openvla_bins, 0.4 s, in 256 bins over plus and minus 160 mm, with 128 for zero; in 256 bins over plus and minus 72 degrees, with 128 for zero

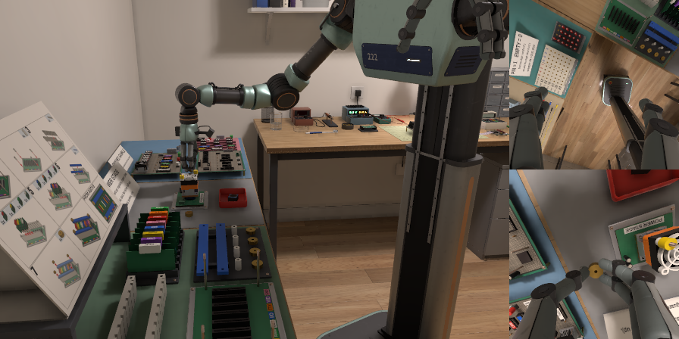R -210 -12 1389, 0 95 33, -16 32 -93, 12, tips 0 -15 145, 12 15 147, -12 14 147. L 272 -178 601, 1 94 33, -48 -29 83, 126, tips 0 75 145, 12 -74 147, -12 -74 147. Base. Camera 526, 0 -94 -33

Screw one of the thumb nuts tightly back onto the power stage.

126 99 96 128 56 103 0 128 128 128 128 128 128 128 128 128 128 128 128 128 128 128 255 128 128 128 128 128 128 128 128 128 128 128 128
